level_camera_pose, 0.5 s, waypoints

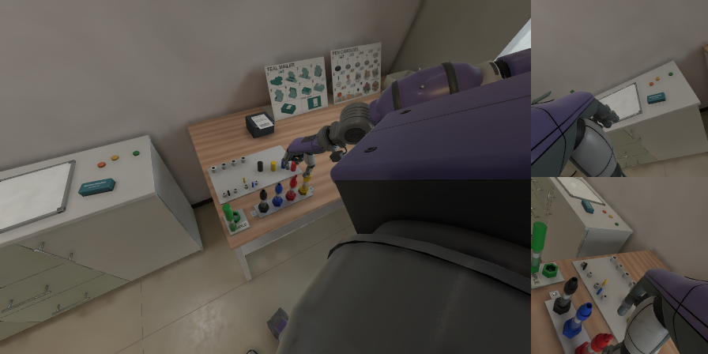R 98 417 378, -2 100 -2, -84 0 54, 29, tips 15 17 125, 15 77 126, 6 44 76, -10 40 66. L -468 132 18, 0 100 0, 71 0 -71, 96, tips 15 12 123, 21 -106 124, 4 -106 125, -13 -107 122. Base. Head -45 50. Camera 578, 0 77 64, 100 0 0
R525604344498600498416500554029t500500500i500500500m500500500r500500500 L383533254500600500571500429096t500500500i500500500m500500500r500500500 B500500500 E500500

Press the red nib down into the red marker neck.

R524605346500600500416500554028m500500499r500500499
